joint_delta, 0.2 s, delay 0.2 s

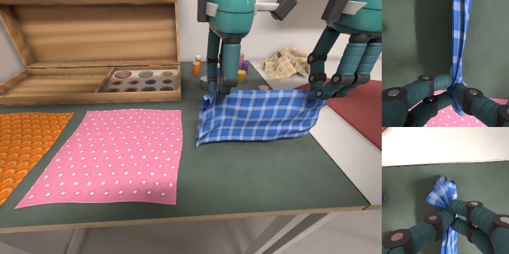R joints 97 71 -95 112 90 -68 -118, 438 -237 124, 3 -1 -100, -100 0 -3, 0, tips 0 0 145, 12 12 147, -12 13 146. L joints 98 21 -81 82 86 -82 81, 449 -68 122, 3 0 -100, -100 -1 -3, 0, tips 0 14 144, 12 -1 144, -12 2 145. Torso joints 469. Base. Head -3 42. Camera 191 -4 266, 74 -4 -67, -5 -100 0

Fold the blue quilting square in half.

R501488513457478512483501t500509495i500491496m500492497 L513493498459469508475501t500494498i500500500m500506497
